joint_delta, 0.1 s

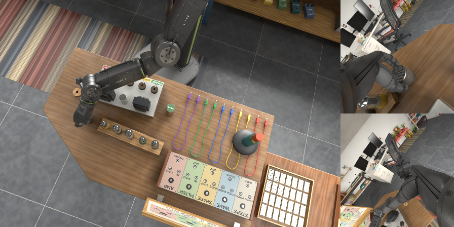R joints 41 48 -13 110 78 -66 89, 563 -189 1291, 15 96 -24, 91 -23 -35, 81, tips 13 -10 103, 18 89 104, 3 90 105, -11 90 102, -24 88 86. L joints 42 15 -42 52 12 -52 43, 662 190 868, 0 0 -100, -98 -20 0, 53, tips 12 -6 104, 20 -71 105, 5 -72 105, -8 -34 55, -18 -33 50. Torso joints 857. Base. Camera 600 570 1821, -23 -16 -96, -75 66 7

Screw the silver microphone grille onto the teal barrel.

L499496499488496512501490t500495500i500506500m500505500r500500500l501500500 B500500500
